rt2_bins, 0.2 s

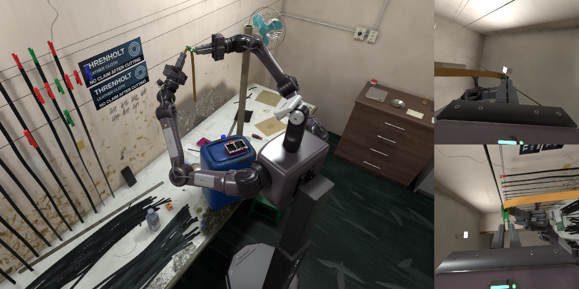R 597 68 1138, 31 95 1, 0 1 -100, 10. L 636 126 1114, 31 -71 63, 0 66 75, 2. Base. Camera -390 776 1706, 55 -46 -69, -64 -77 1

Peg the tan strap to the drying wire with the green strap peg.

0 128 128 128 128 128 128 162 128 128 128 128 128 128 255 128 128 128
